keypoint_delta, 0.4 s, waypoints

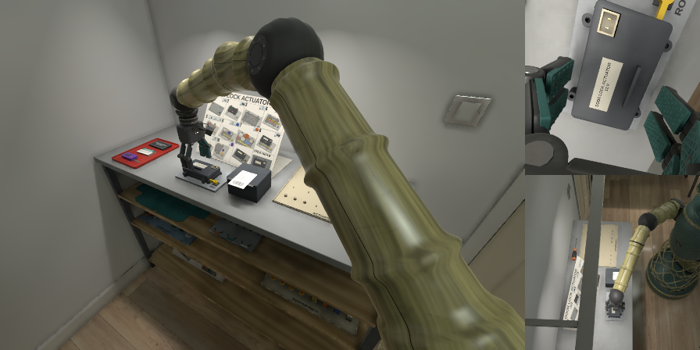R -252 416 731, 1 100 1, -48 1 -87, 85. Base. Camera 490, 0 55 83, 100 0 0

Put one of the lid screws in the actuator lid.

R566449466465499514536500490 B500500500
